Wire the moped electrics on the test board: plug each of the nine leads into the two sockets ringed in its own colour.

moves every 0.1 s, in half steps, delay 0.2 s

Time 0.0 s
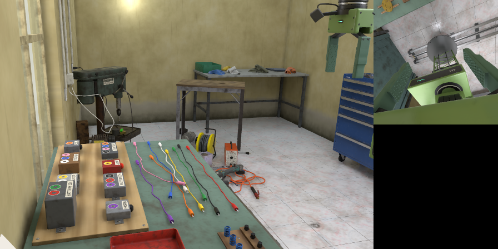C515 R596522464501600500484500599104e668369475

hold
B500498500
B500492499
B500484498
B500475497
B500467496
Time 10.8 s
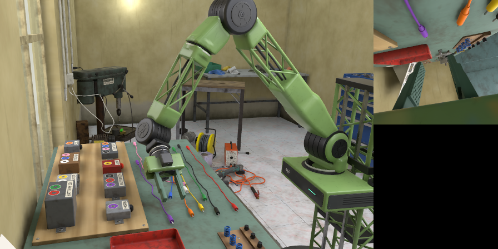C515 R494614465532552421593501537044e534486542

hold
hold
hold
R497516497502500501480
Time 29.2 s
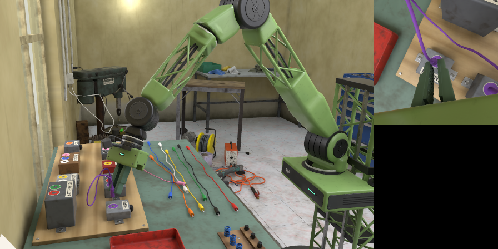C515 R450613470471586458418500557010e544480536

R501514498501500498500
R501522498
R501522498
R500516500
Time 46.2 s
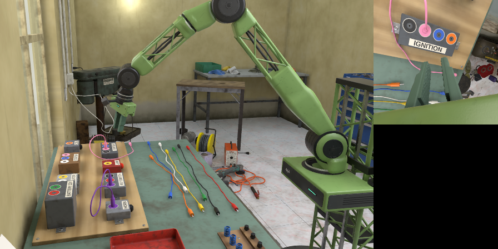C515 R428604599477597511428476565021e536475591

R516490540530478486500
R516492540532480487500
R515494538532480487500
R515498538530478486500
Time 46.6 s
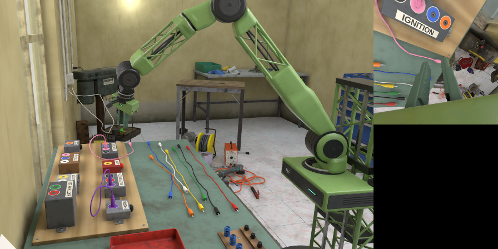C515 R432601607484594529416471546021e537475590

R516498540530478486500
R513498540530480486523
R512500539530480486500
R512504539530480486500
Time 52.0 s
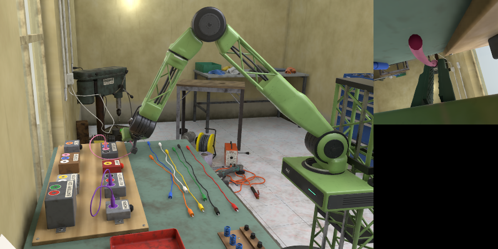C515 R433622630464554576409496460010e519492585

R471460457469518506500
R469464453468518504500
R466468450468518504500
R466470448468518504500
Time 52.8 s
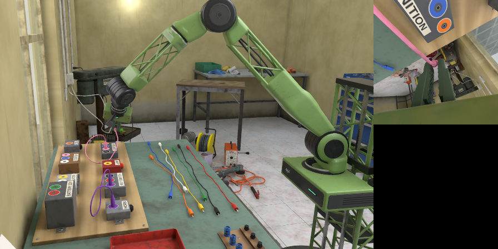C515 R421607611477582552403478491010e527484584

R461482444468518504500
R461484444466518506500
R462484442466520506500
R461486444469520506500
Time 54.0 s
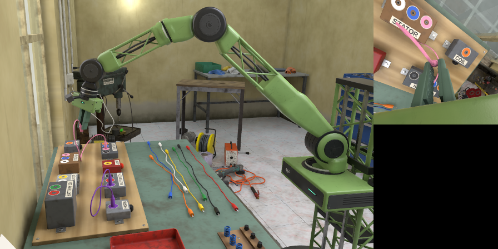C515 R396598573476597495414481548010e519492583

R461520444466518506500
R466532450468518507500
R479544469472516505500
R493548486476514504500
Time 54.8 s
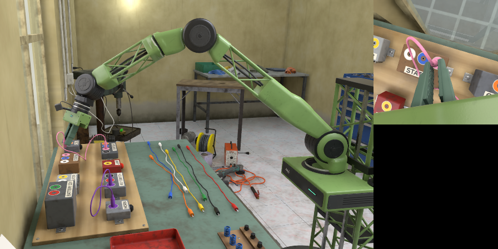C515 R385609558466587465428500570010e510502584

hold
hold
R500508500499500502500
R499514502
R499516502499500502500
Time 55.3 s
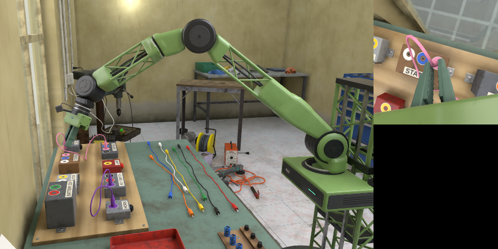C515 R385610558466587465429500570010e510503585

R500514500
R500516500
R500518500
R498522499
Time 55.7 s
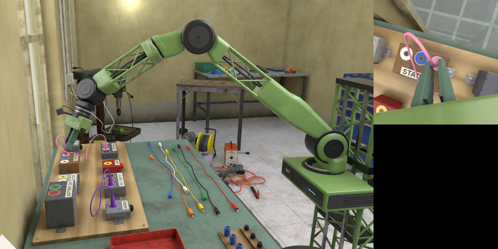C515 R385613558465586464429500570010e509504585

R497526497
R497530497
R497534497
R497530497
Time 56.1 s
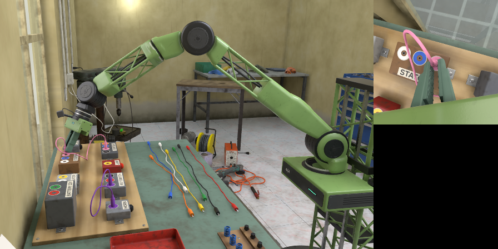C515 R385615558464586464429500570010e508505585

R497524497
R498512499
R500500500
R502498501
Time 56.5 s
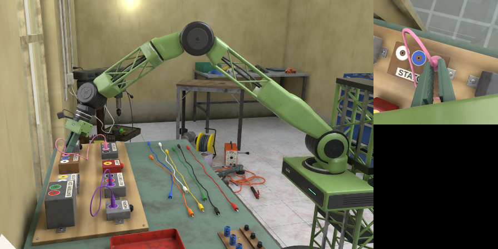C515 R385617558464586463429500570010e508505585

hold
hold
R500498500500500500511
hold
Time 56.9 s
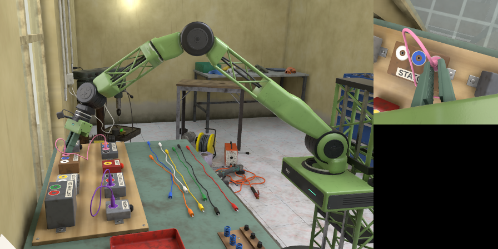C515 R385617558465586464429500570010e508505585

hold
hold
R503496503
R506488505
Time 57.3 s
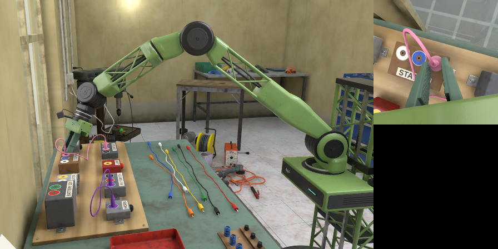C515 R385616558464586464429500570021e508505585

R509476511
R514466514500500497500
R527454515498504493500
R539446509497510487500
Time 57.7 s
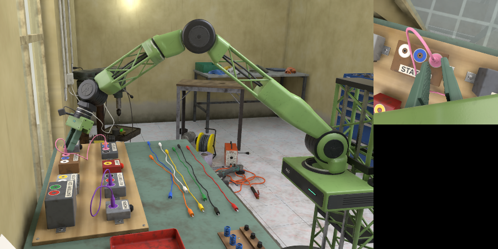C515 R386613559465586464429500570021e510503586

R554452495497516482500
R565462476494522476500
R575474461492524472500
R577480455493526471500
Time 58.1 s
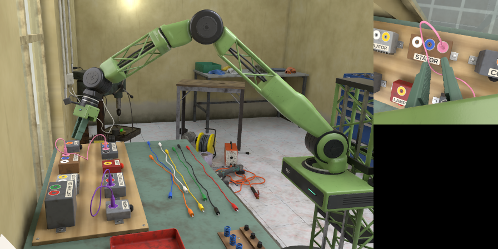C515 R396603560471589465436509576021e516495587

R575486451494526469500
R575488448492524470500
R574492449492524470500
R575492448493524471500
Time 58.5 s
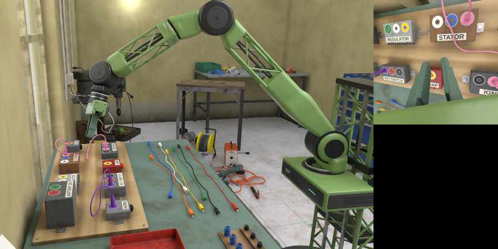C515 R412598550483592464455525586021e524486582

R573494447493524471500
R573496447492524470500
R572496445492524470500
R570498444493526471500
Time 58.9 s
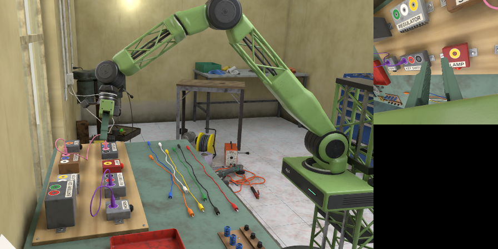C515 R428597539496592461479537590021e530481577

R570498444493526471500
R570500444492524472500
R571502447490524471500
R570500444492524470500
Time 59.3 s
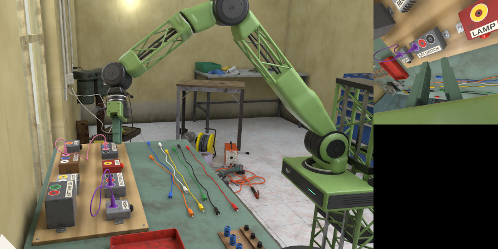C515 R444596527507590456505544590021e535478572

R569502443493524471500
R569504443493524471500
R567504444492524472500
R567506444490526471500
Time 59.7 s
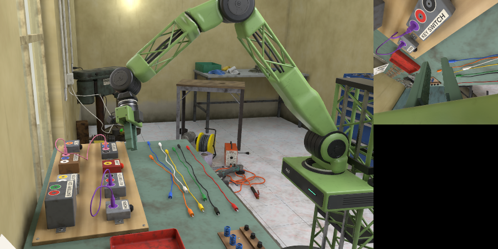C515 R459597515517584449531545584021e539475568

R567508444492526470500
R567510444493524471500
R566512443493524471523
R567510444492524472500
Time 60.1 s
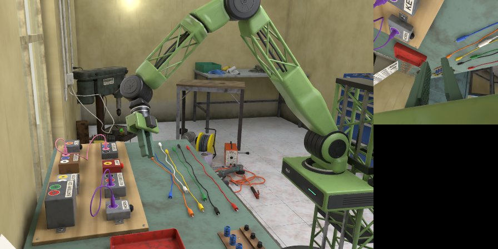C515 R474598503524577440556540573021e542473564

R565516445492524472500
R565516445492526470500
R562520445492526470500
R561526446492524472500
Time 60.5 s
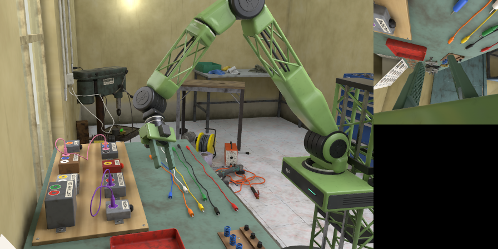C515 R488601491527568432575530559044e545472559

R559532448492524472500
R555540450493524471500
R545546459493524474500
R529552472494520476500
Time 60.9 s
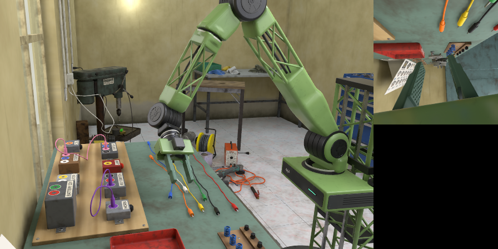C515 R501607479527558423590514542044e545474552

R514550486496514483500
R504542495498508490500
R503524500498504496500
hold
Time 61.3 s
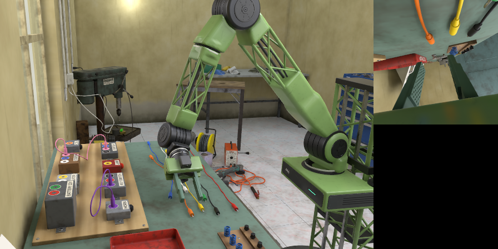C515 R507618474524551418596501529044e539481546

hold
hold
hold
R500516497500500500480
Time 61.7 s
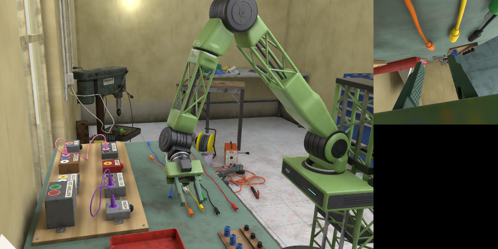C515 R507620474524550417596500528044e536483545

R498532493
R498538493
R501530498
R500518500
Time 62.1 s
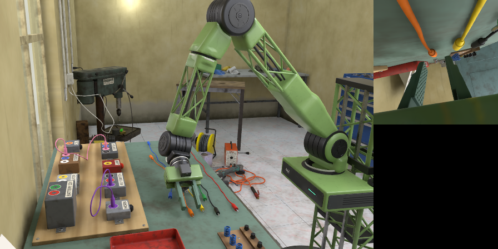C515 R506625473524550417596500528028e534486544

R500510500
R500504500
hold
R500504500500500500476
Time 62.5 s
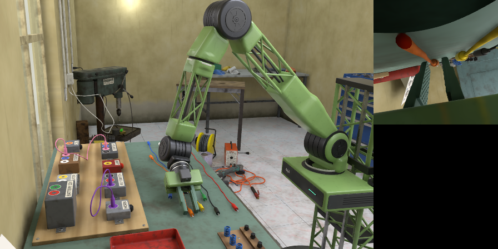C515 R507628473524550417596500528024e531489542

hold
hold
hold
hold
hold
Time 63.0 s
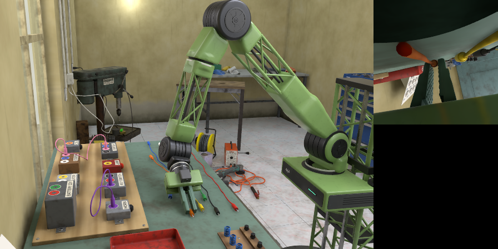C515 R507628473525550417596500528011e531489542

R500498500
R500484500502498501500
R497466503502496504500
R490450515505492509500
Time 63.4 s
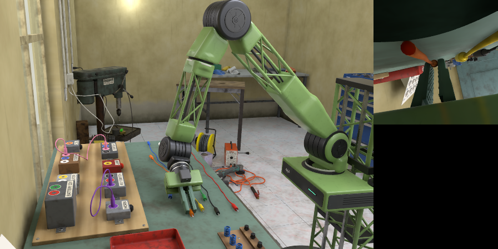C515 R507628473524550417596500528010e531489542

R479440532507486516500
R466440553510482522500
R455448566512480526500
R448458574512478526500
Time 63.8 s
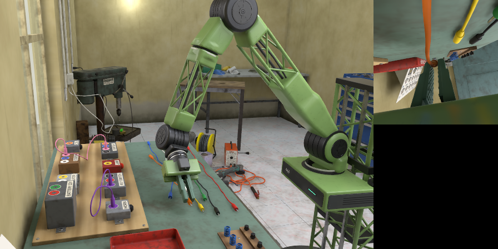C515 R504618476526554420594506534010e538481547

R446464577512478526500
R443470580514478527500
R445472582514478527500
R443476580514476527500
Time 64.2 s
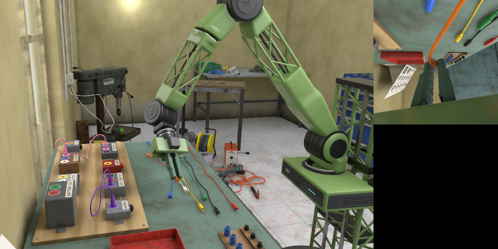C515 R494609492526566429585520550010e543474558

R442480582511476527500
R442482582511478527500
R441484583514478527500
R441484583514478527500
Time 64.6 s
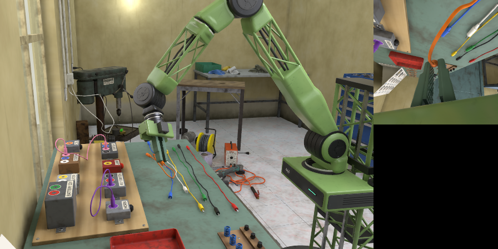C515 R481603509523577440569530565010e545471566

R441486583514478527500
R441488583514478527500
R441488583514478527500
R439490585511478527500
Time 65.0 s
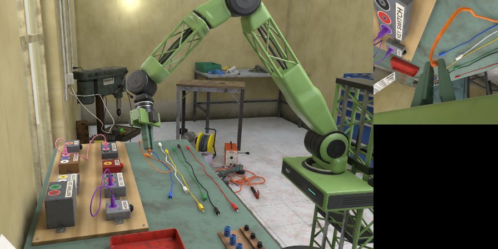C515 R468599528515586451551536578010e545469573

R439492585511478527500
R439494585514478527500
R438494584514478527500
R438496584512478529500
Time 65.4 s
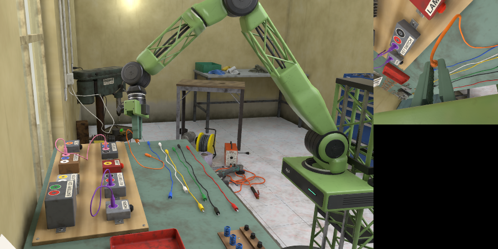C515 R455597546505592460529537588010e544469580

R437498585512478529500
R439500585514478527500
R437502585514478527500
R438504584512478529500
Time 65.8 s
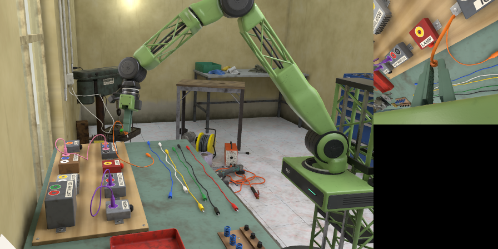C515 R442596564492595468506532595010e542470587

R438506584511480527500
R436510582511480527500
R436516582512478529500
R439526582512478529500
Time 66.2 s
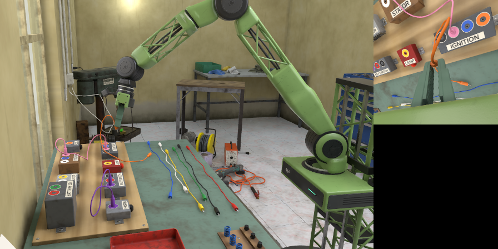C515 R428597582478594474485523596010e539473595

R444534576514478527500
R458550556511482525500
R474560531509484521500
R490554512507490514500
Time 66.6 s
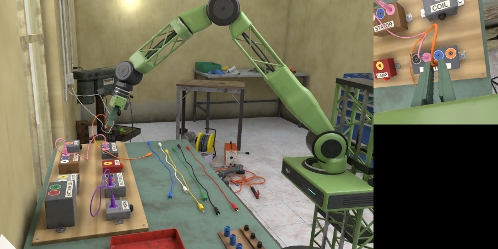C515 R415602600463590478465509593010e533478604

R497542503504496508500
R500520500
hold
hold
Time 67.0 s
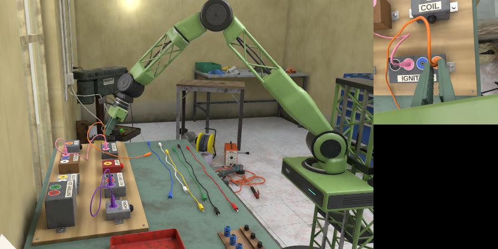C515 R412613604455587479457500590010e528483606

R500500497
hold
hold
hold
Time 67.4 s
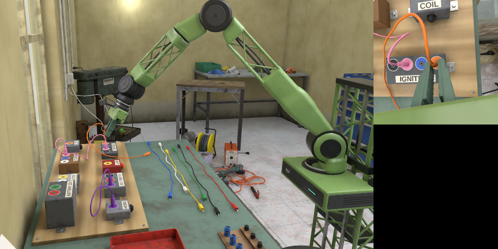C515 R412614604455587479457500591010e528484606

R501500498
hold
hold
hold
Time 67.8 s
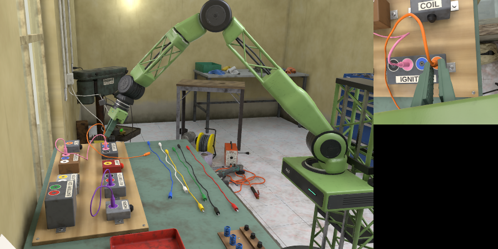C515 R412614604455587479457500591010e528484606

R497506500
R497514500501498498500
R499518502
R500516500
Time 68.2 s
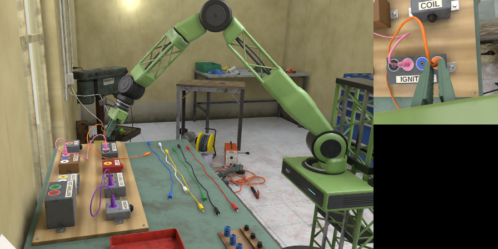C515 R412614604455587479457500591010e528484606

R500516500
R500518500
R498520499
R497526497
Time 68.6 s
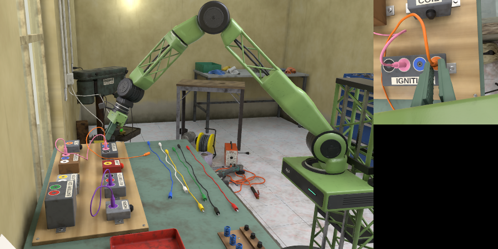C515 R411618604455587479457500590010e526486606

R496528499
R496534499
R496528499
hold
